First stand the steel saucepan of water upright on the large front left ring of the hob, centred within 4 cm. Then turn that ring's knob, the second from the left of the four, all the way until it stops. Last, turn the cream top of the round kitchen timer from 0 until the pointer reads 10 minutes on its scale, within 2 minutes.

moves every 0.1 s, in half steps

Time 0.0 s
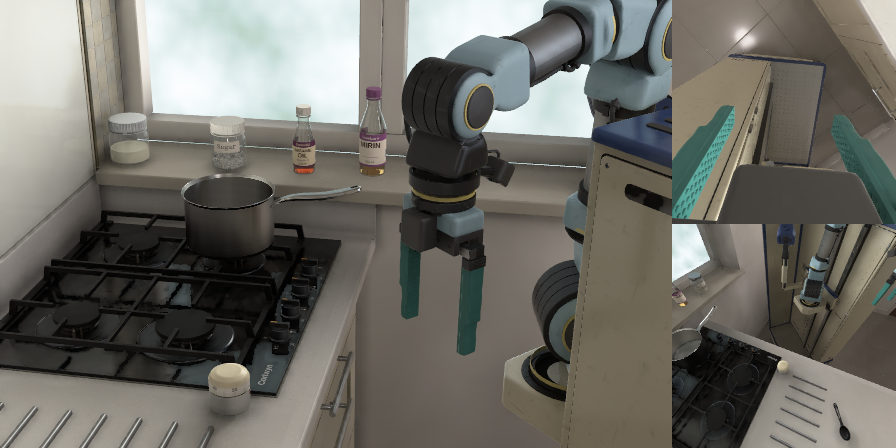C524 R528629471501600500443501582080e591561536

hold
R493500511
R483504525
R467508545500502500500
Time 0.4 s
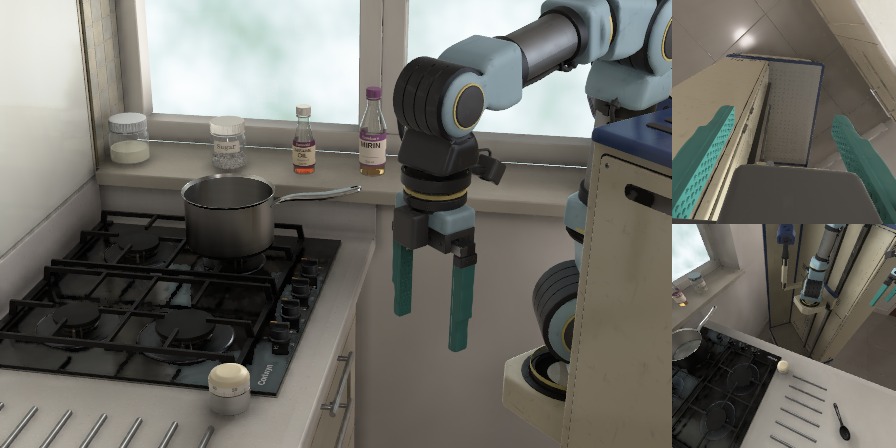C524 R526630475501600500443501582080e592561536

R453510567500504500500
R446512582500506500500
R444512589500508500500
R445512593501510502500
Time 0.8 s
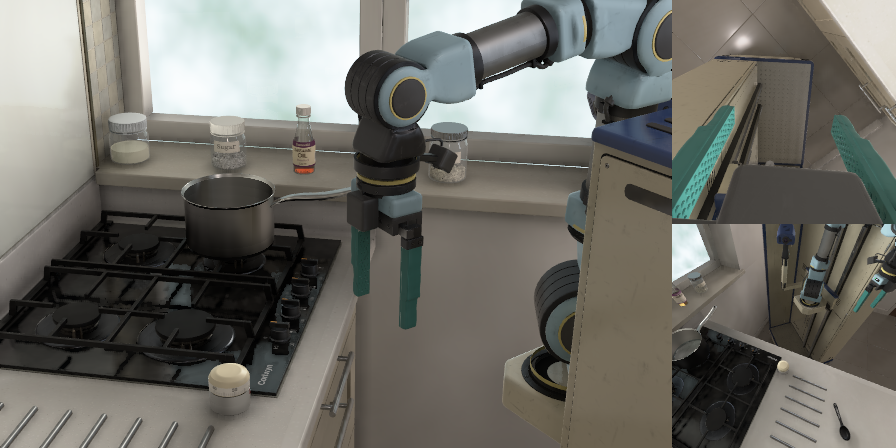C524 R514633493501600499448501585080e592561537

R446512595503512501500
R450512595502514499500
R451514599500516500500
R456512600501516502500
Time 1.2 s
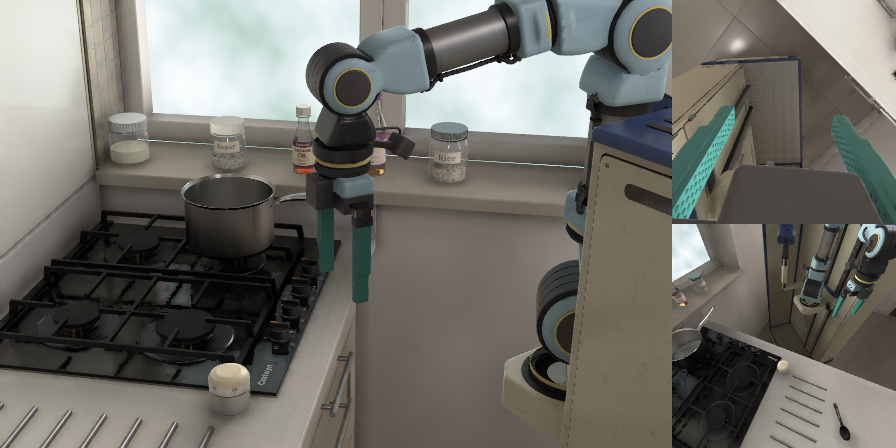C524 R503636514501600499457501590080e589561538

R458512601501516502500
R460512600500516500500
R463512601502516499500
R465510603503516501500
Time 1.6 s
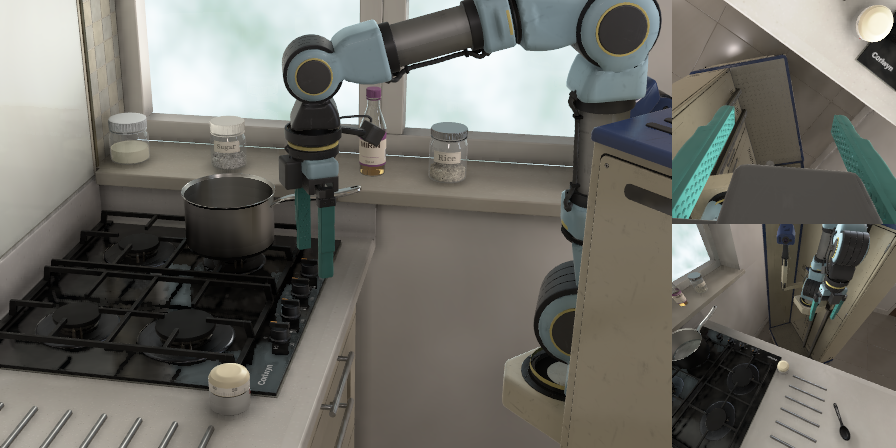C524 R494639536501600500469501595080e584560540

R470510603501516502500
R474510604500516500500
R475510606502514499500
R477510607503514501500
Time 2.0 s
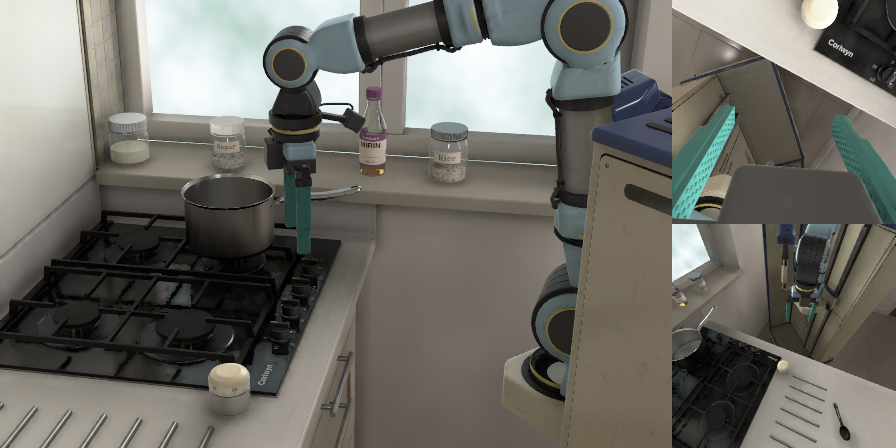C524 R488641559501600500480500598080e577561544

R481512606501516502500
R486510606499516503500
R488510608499514504500
R490510607502514506500
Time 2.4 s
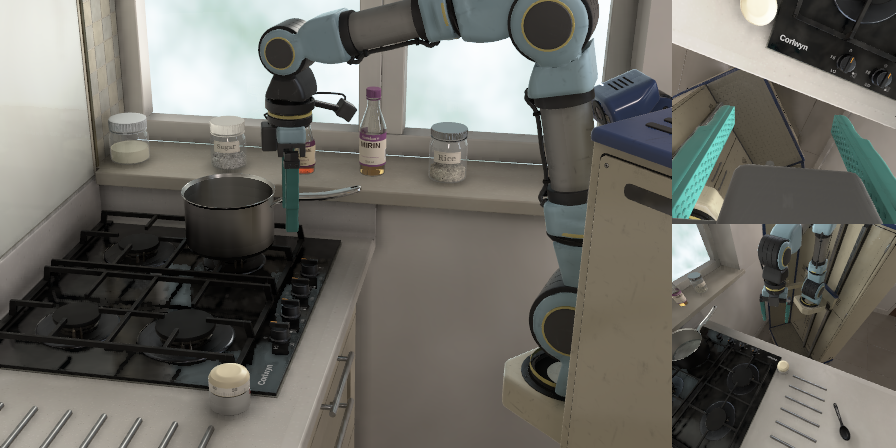C524 R485644583498600499491501600080e569562550

R492510606500514506500
R494510608501514508500
R497510609501516508500
R501510608501516508500e481510544
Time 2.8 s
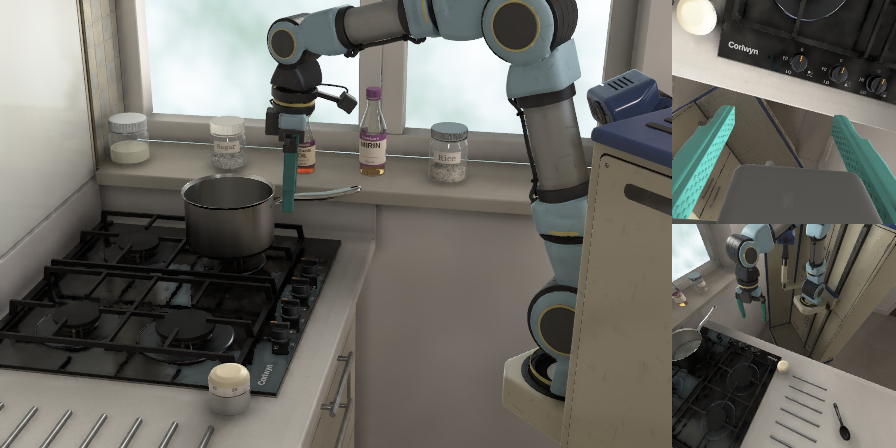C524 R483646606493600499503501600080e563564558

R505510608501514508500
R508510609503512509500
R511510606503512509500
R515510607501510508500
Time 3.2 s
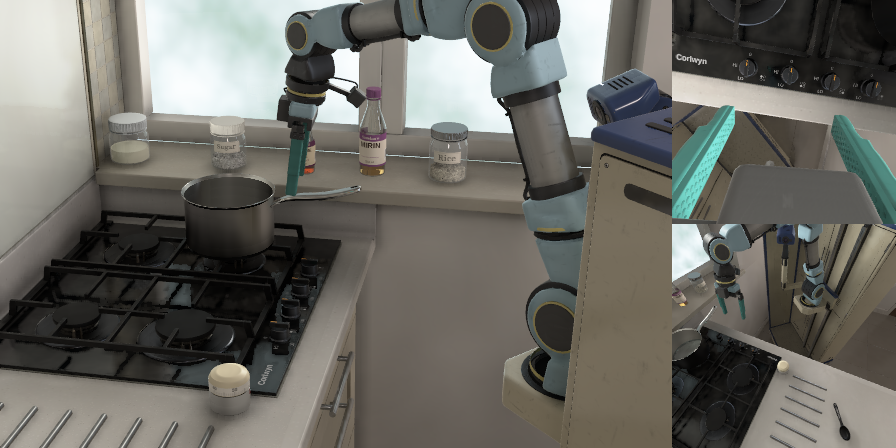C524 R485649627487599501511500599080e560567568

R518508608501508508500
R522510607503508508500
R525510604503506508500
R527510603503504508500
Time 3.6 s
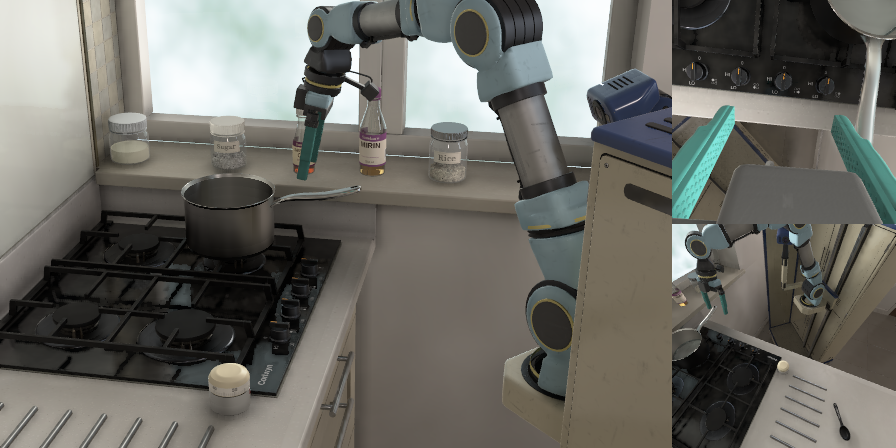C524 R490651653481598503517501599080e557572580

R530508602503502508500
R532508593
R530508581
R523506562501502502500
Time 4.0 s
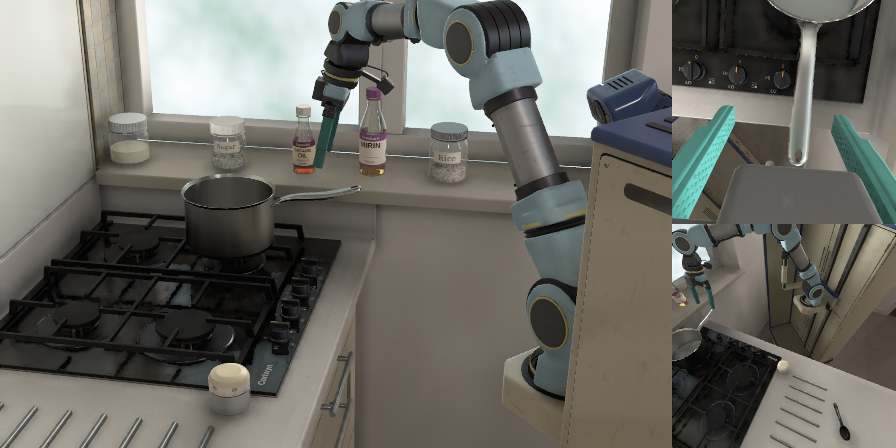C524 R496654673478598503517501599080e556578592

R519502542
R512500523
R505500509
hold
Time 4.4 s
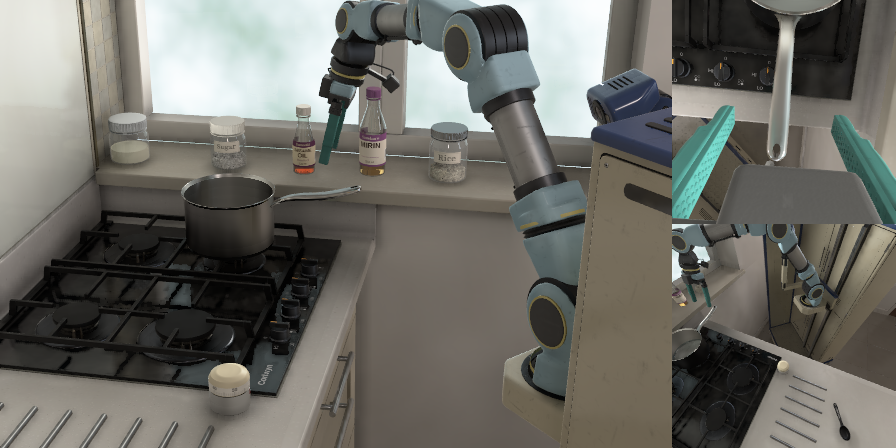C524 R498654677478597504518500598080e556581596

hold
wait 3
R501496497
hold
hold
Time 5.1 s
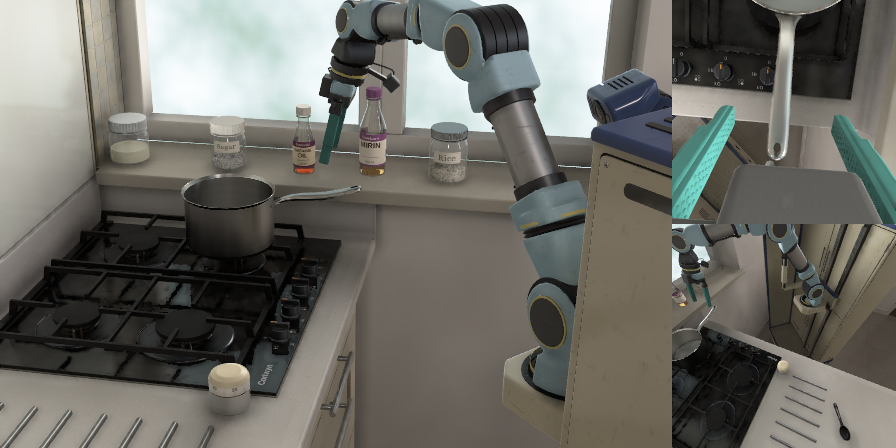C524 R498654677478597504518500598080e556581596

R499500498501500502500
R497506499503498508500
R496512499503498514500
R494520500504500524500
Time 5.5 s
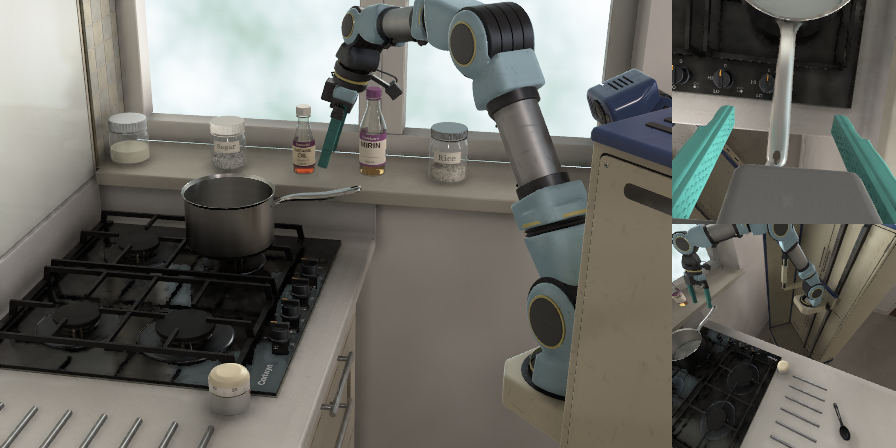C524 R497656677470595505517500599080e558580595

R489526499506500530468
R483528499505500534500
R473530503505500534500
R470528506507500533500
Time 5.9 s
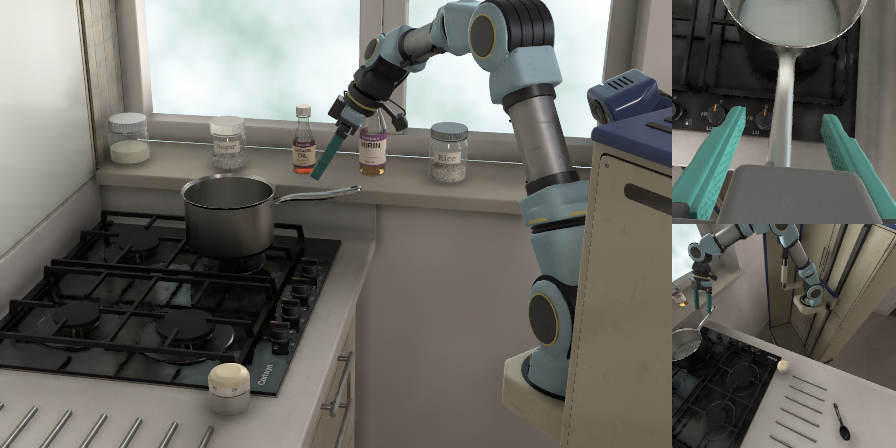C524 R493663678448585509517500598058e565578596

R466528505508500535500
R466528505506500536500
R466528505505500534500
R466528505505500534500e528526539
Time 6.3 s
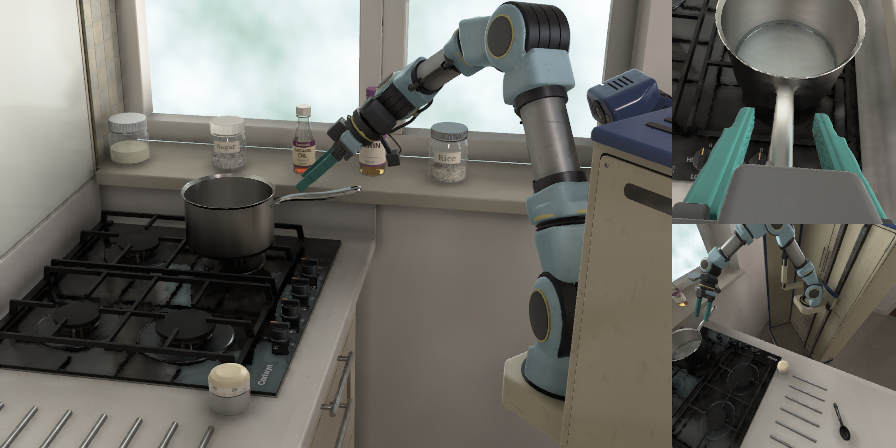C524 R485669679428568513518500598048e572581602

R466526505508500535500e523530543
R468526507507500533500e522534545
R473524507506500530500e515536544
R475526506505500520500e499532534
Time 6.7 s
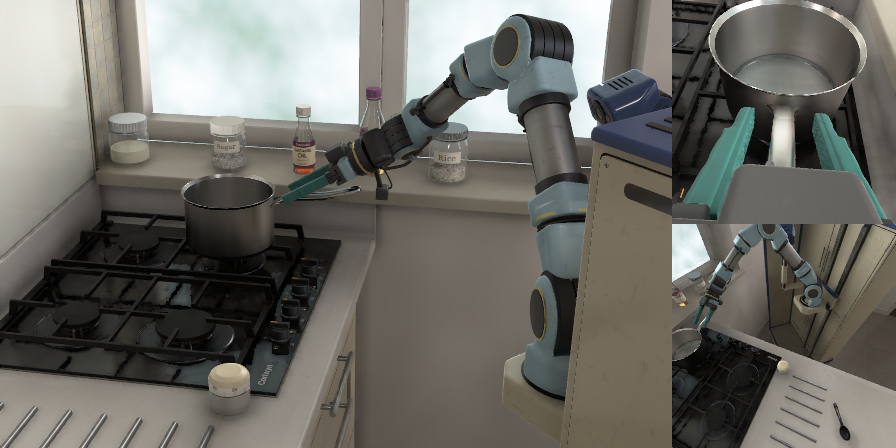C524 R478676680415550515518500598048e576588612

R480524505504500511500e486522522
R490514501e487512511
hold
hold
hold
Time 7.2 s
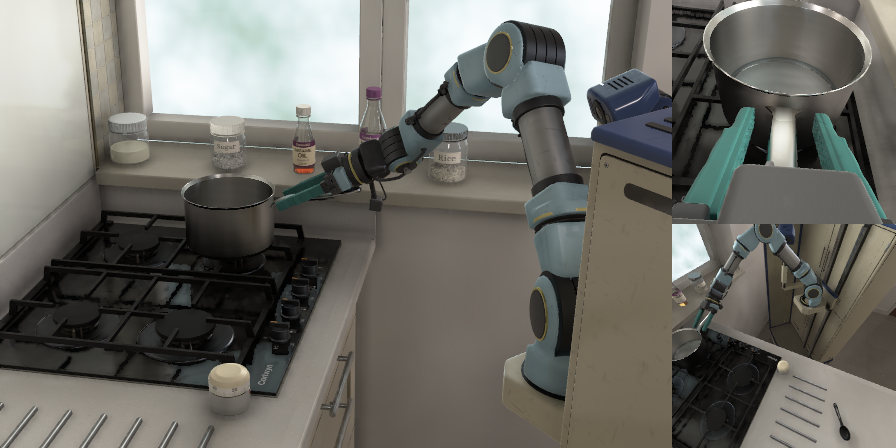C524 R476679681413547516518500598048e574591615

hold
R500500500500500500460
R500500500500500500460
R502498499500500500460
R501498497500500500462
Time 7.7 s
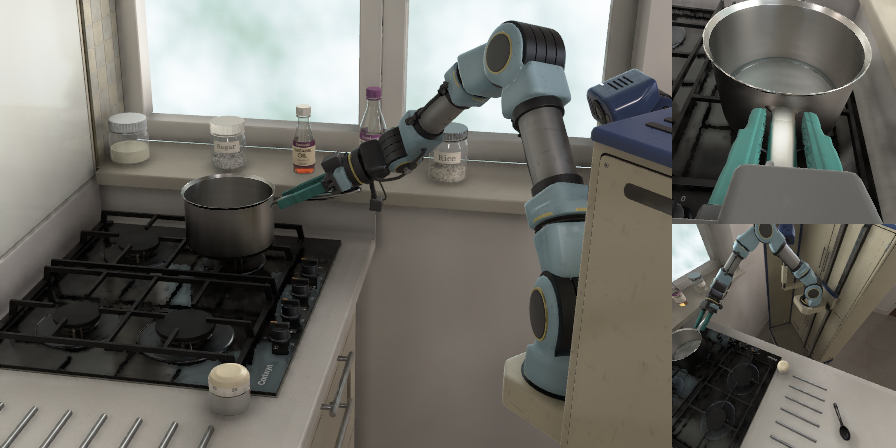C524 R476679681413547516518500598025e574591615

hold
R500498500
hold
hold
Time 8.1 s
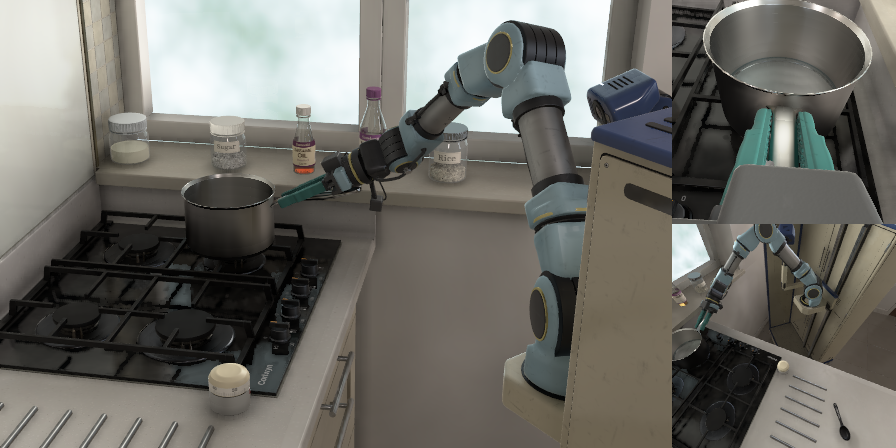C524 R476679681413547516518500598020e574591615

R500494500
R500486500499500503500e493494492
R499474498499500504500e489488485
R499464498502500506500e484482478
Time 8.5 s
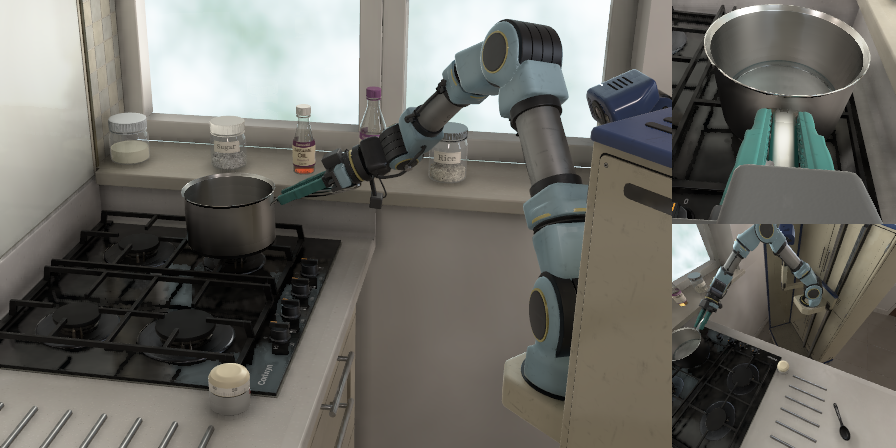C524 R476676681413547515518501598021e572590613

R499456498e483480474
R499452498e491482480
R500462500e501490489
R502476499
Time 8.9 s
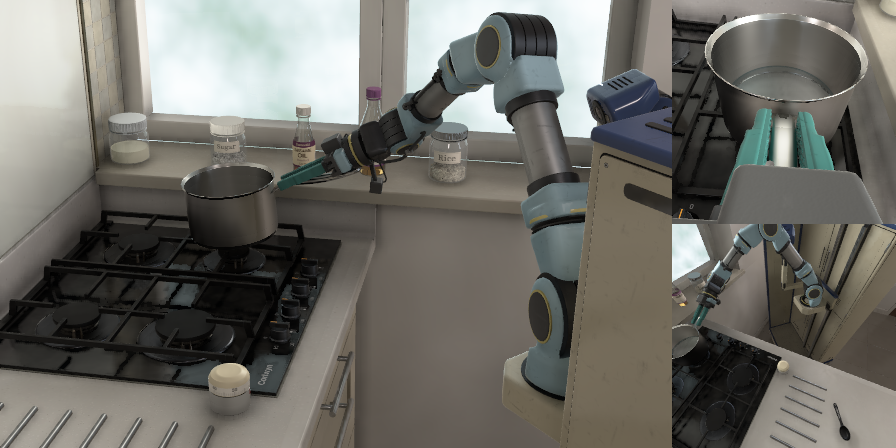C524 R476670681413547516518500598020e569586608

R502486499501500508500
R499488498501500510500
R500492500502500512500
hold
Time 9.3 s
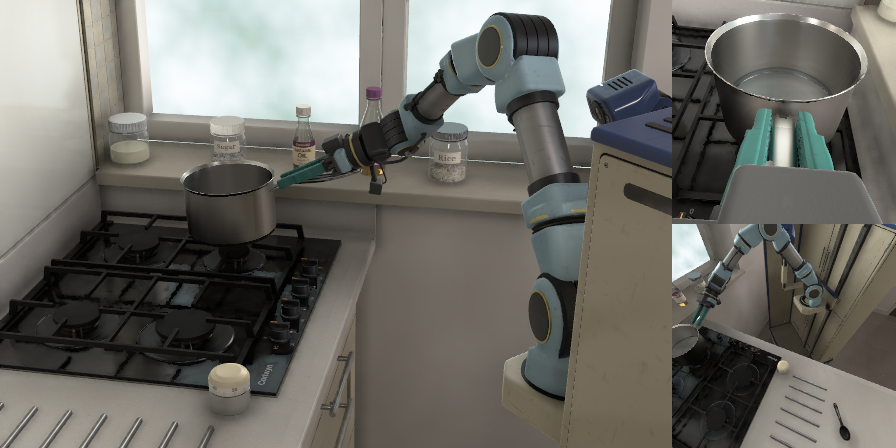C524 R476669681412545516518500598020e570586608

hold
hold
hold
R502492499501500510500
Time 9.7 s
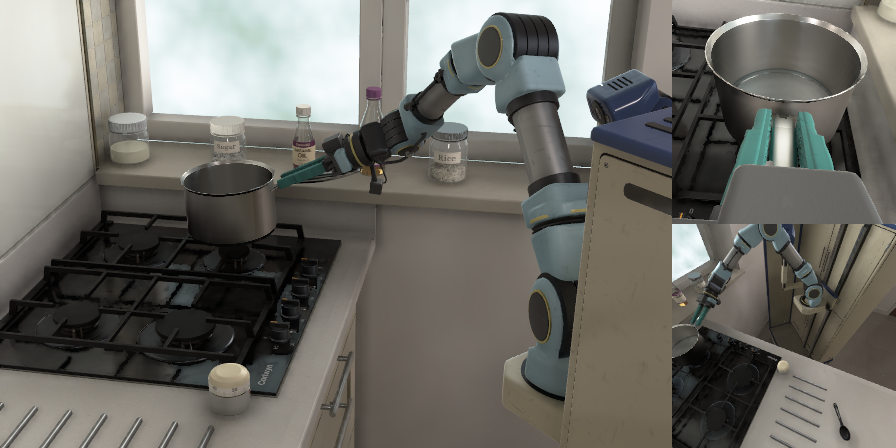C524 R476669681412545516518500598020e570586608

hold
hold
R500490500502500506500
hold
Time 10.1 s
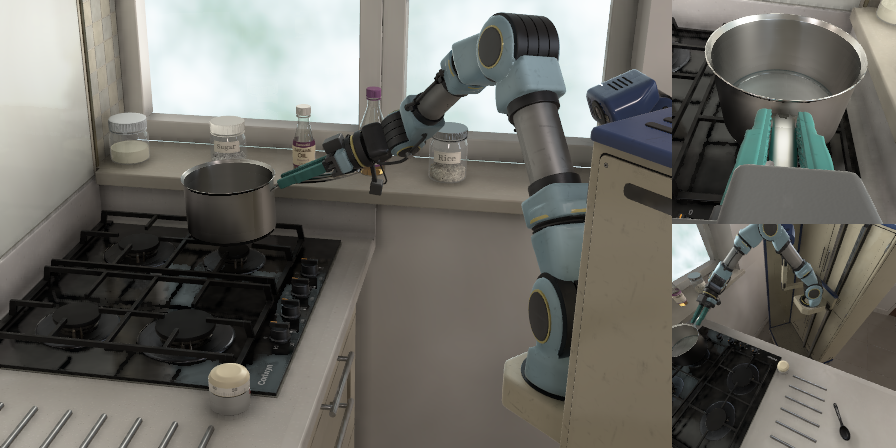C524 R476669681412544516518500598020e570586608

R502492499
R501494497
R501492489
R497492478
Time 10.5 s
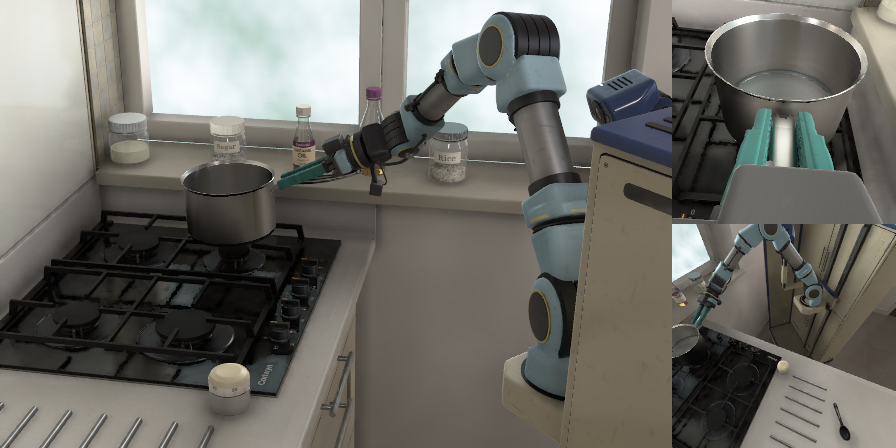C524 R476669679412544516518500598020e570585608

R493492462
R493494448
R489492432
R488492422
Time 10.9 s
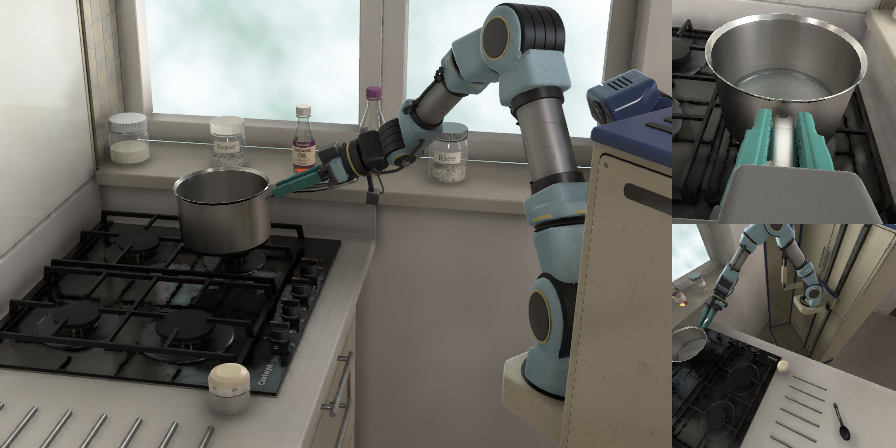C524 R474669667412544517519500598020e570581603

R486492414
R487492412
R485492408
R486494410
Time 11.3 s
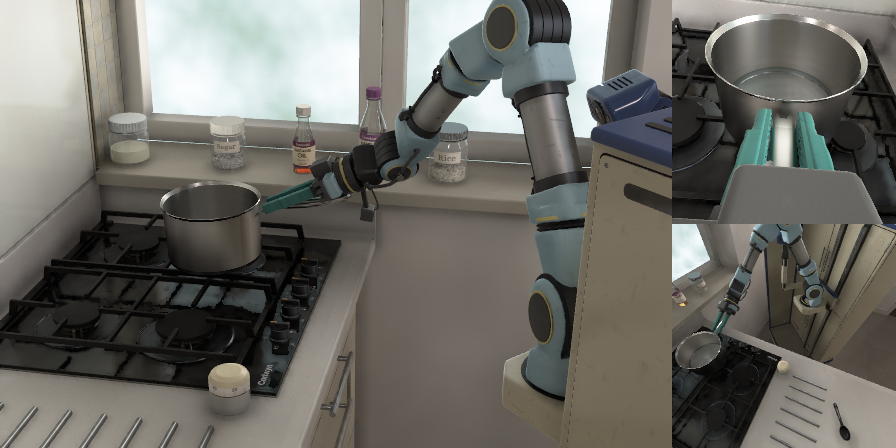C524 R471669648412544517519500598020e570575593

R484494410
R484492410
R486492410
R486494410
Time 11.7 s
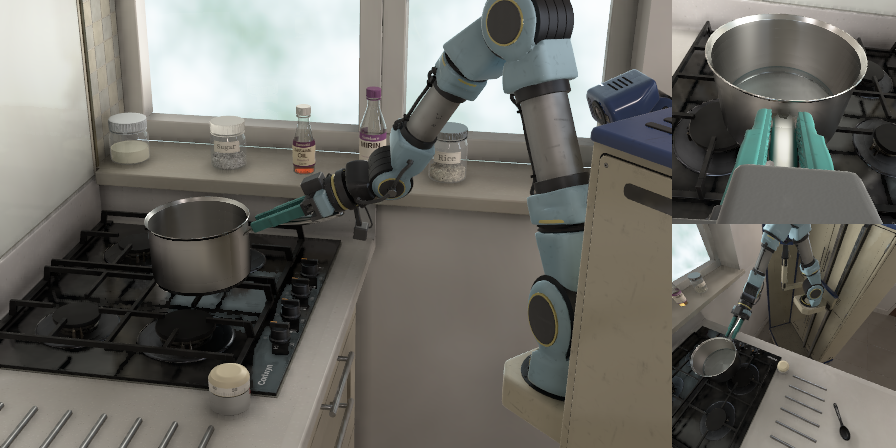C524 R468669628412544517519500598020e568570582

R484494410
R485496412
R489506425
R492520439498496507500e474498486
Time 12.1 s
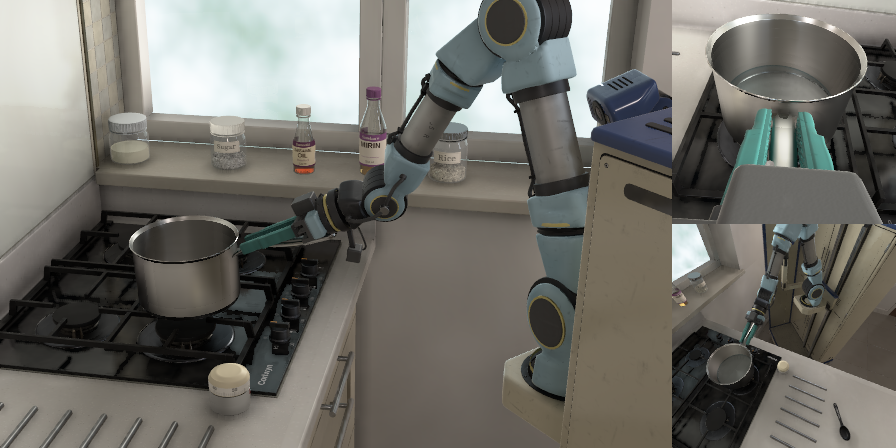C524 R465671611412544516518500598020e565568574

R494528464499498504500e466504495
R496530482501500502500e468506500
R501522496499500498500e479504501
R503518497499498496500e487500500
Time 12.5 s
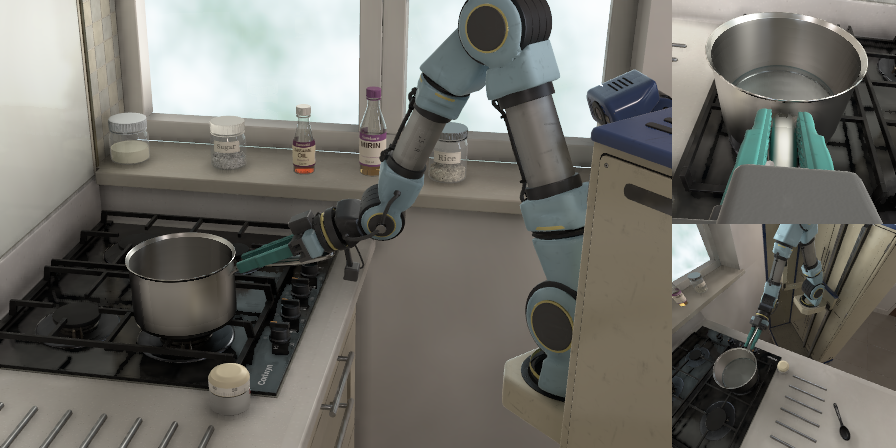C524 R464677607412545516518500598020e558569573

R504514499497498492500e495496498
Re502498499
hold
hold
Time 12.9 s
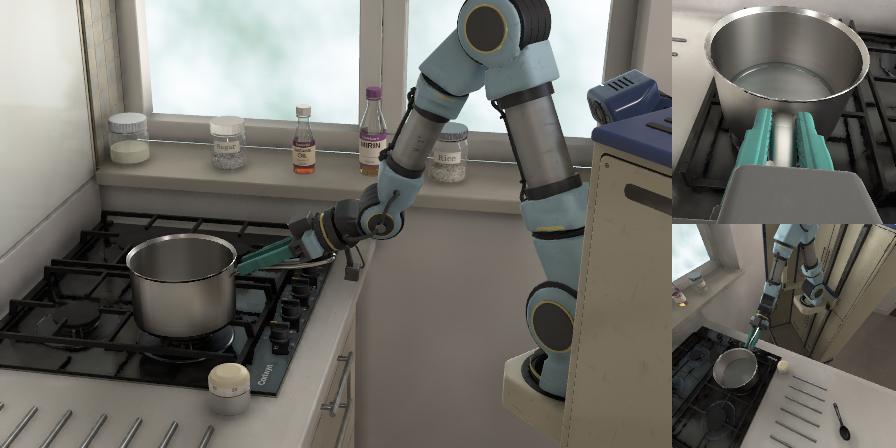C524 R464677607413546516518500598020e558569573

R502496499500498506500
hold
R500496500501500502500
hold
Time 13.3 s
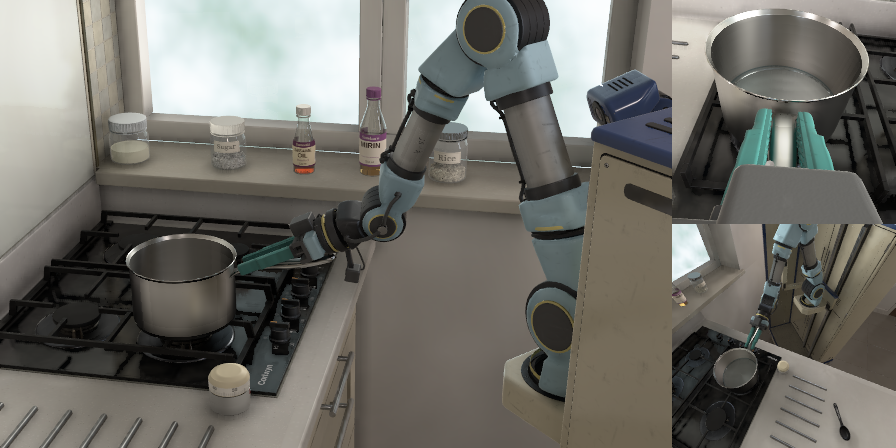C524 R464677607412544515517500599020e558570573

hold
hold
R502496499500498506500
hold
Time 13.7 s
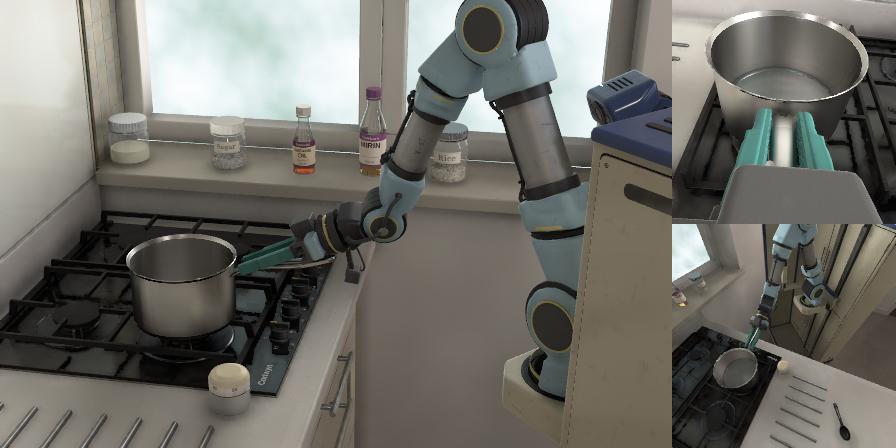C524 R464677607411543515516501599020e558570574

hold
R500496500501500502500
R500498500501502496538
R499502498499502490500
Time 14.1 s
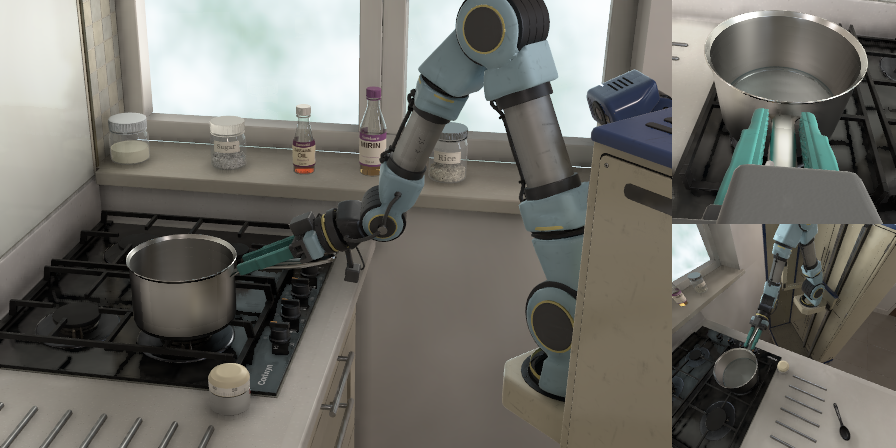C524 R464677607412545515517500598029e558570573

R501508497498502488500
R502506499499502490500e499496484
R504498499500500494500
R510480499
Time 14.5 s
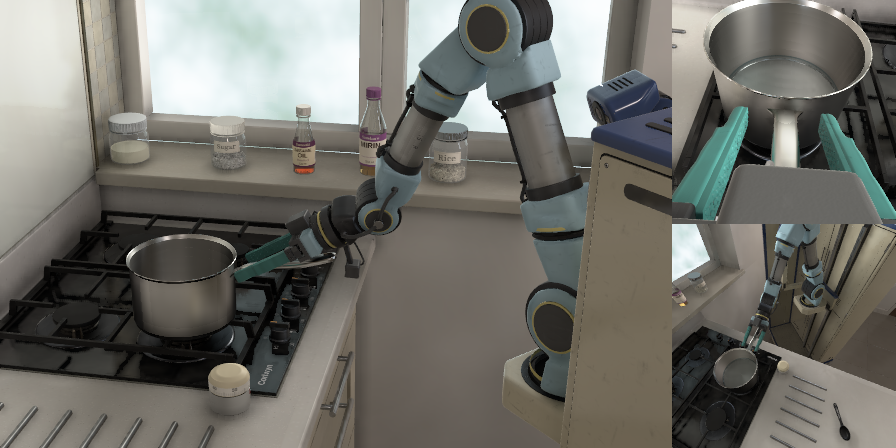C524 R464678607415550515518500598058e558568570

R518462498499500498500
R523454499497500491500
R527452506495498480500
R526460514496498476500
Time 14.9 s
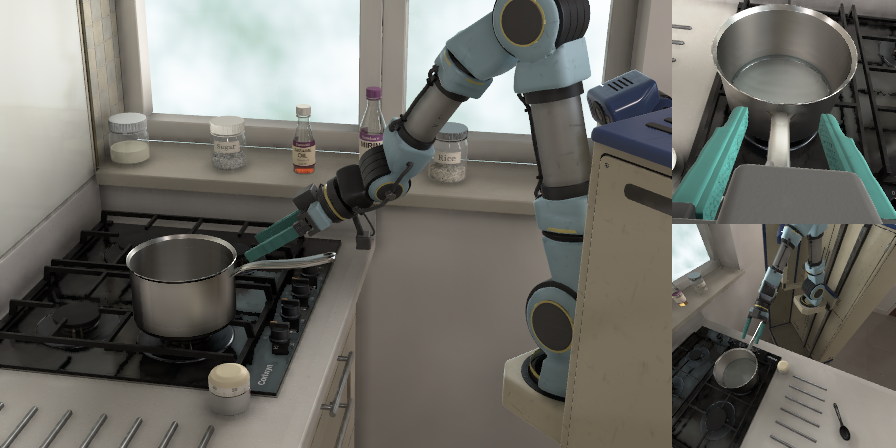C524 R469669607419557514517501599058e568564562

R523474524496500476500
R518488528496500476500
R515492531496500476500
R514498535495502474500
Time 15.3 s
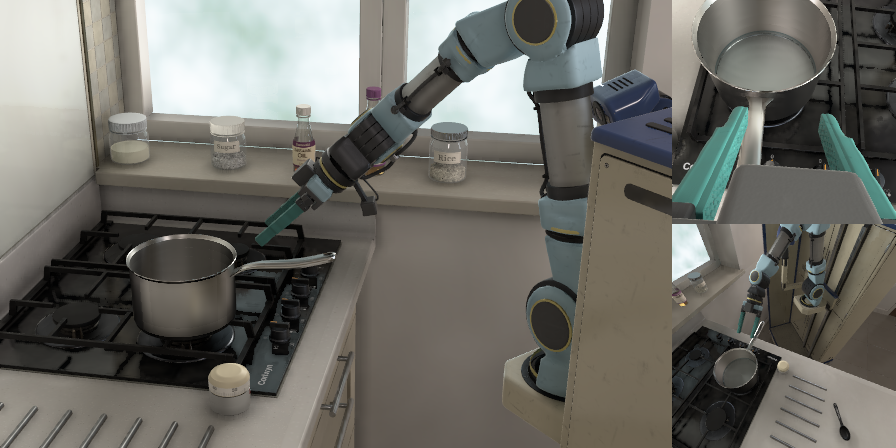C524 R473664614432572512517500598058e571563560

R515504539495502472500e477504508
R519510542494500470500
R520516546493500467500
R521524548494502464500
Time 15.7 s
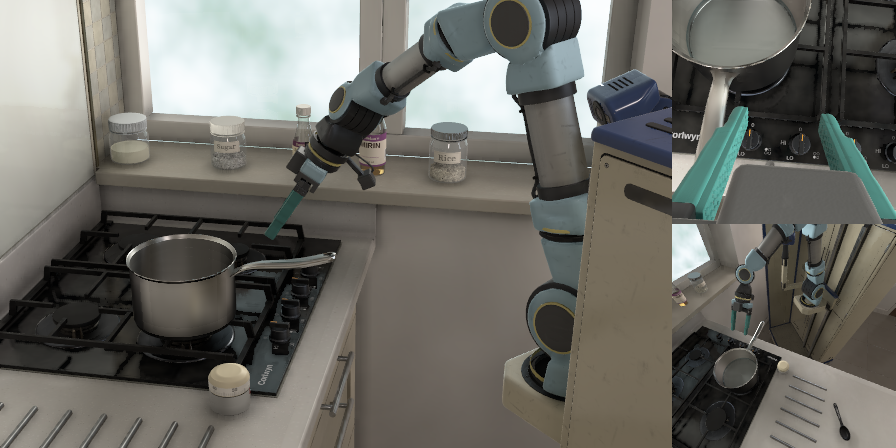C524 R477667624450586509518500598058e565565563

R519534542493500462500
R517542532492504465500
R517548524493510467500
R513548514493514467500
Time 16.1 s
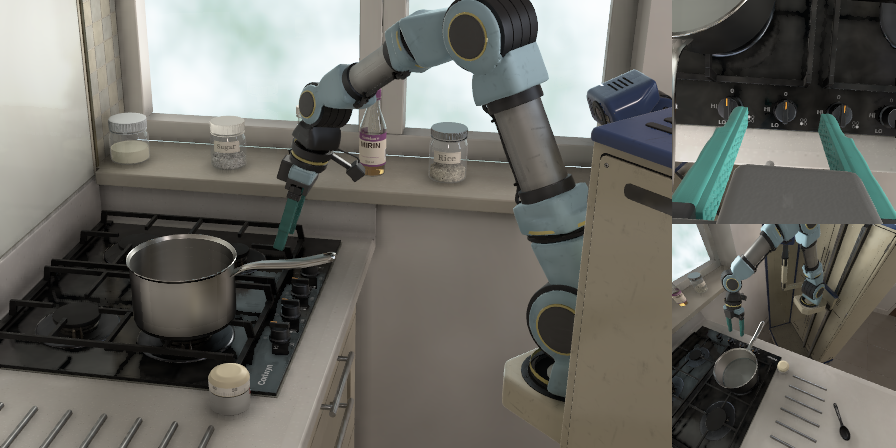C524 R480675630472596505521501598058e553570570

R511548509493516468500
R510550503492518471500
R508552499491520473500
R506562498493524479500
